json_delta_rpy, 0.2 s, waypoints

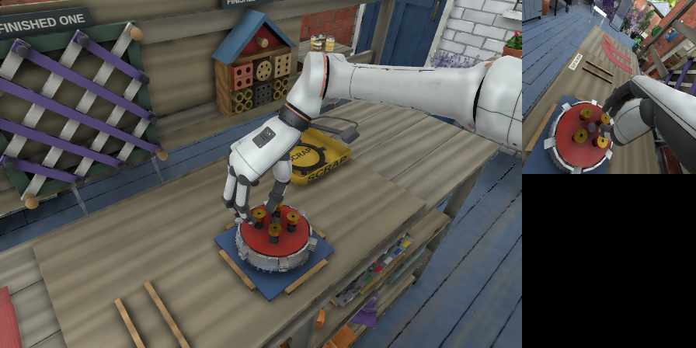R 601 79 131, -1 0 -100, 21 98 0, 29, tips 21 42 177, 34 92 178, 9 92 178, -14 58 93, -30 55 84. Base. Camera 238 390 614, 59 -51 -63, -63 -77 3

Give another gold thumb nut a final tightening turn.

{"arm": {"position": {"x": 0.1, "y": -0.6, "z": -1.4}, "grip": 0.15, "thumb": {"thumb_x": 0.0, "thumb_y": 5.0, "thumb_z": 0.1}, "index": {"index_x": 0.0, "index_y": -5.0, "index_z": 0.0}, "middle": {"middle_x": 0.0, "middle_y": -4.0, "middle_z": 0.0}, "ring": {"ring_x": -0.1, "ring_y": 0.0, "ring_z": 0.1}, "little": {"little_x": 0.1, "little_y": 0.8, "little_z": -0.8}}, "base": {"forward": 0.1, "left": -0.1, "turn_left": 0.0}}
